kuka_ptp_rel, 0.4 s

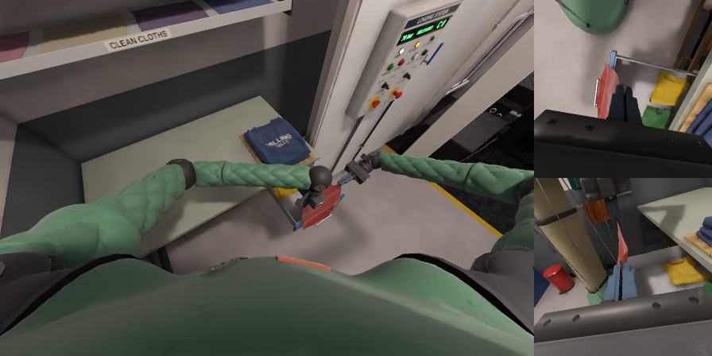R joints 52 60 -94 84 153 -82 52, 563 -362 917, -49 85 -21, 87 50 0, 2. L joints 49 12 -90 110 52 -99 38, 447 -172 928, -4 8 -100, 85 52 0, 2. Torso joints 921. Base. Head 0 58. Camera 133 -7 1665, 52 0 -85, 0 -100 0

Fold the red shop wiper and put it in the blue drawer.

R: PTP_REL {A1 -3.19, A2 -3.62, A3 4.75, A4 -4.39, A5 -2.02, A6 -1.48, A7 1.19}
R: GRIP(3.0)
L: PTP_REL {A1 0.11, A2 1.64, A3 -0.05, A4 -2.09, A5 -0.32, A6 2.35, A7 -2.92}
L: GRIP(3.0)
